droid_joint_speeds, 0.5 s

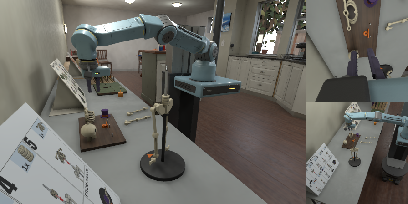R joints 65 73 -40 40 5 92 58, 202 -689 189, -11 2 -99, -9 100 3, 22. Torso joints 573. Camera 931 -744 363, -86 40 -31, 41 91 2

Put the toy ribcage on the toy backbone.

[0.14, 0.31, -0.13, -0.18, 0.04, -0.31, 0.32, 0.69, 0.000]
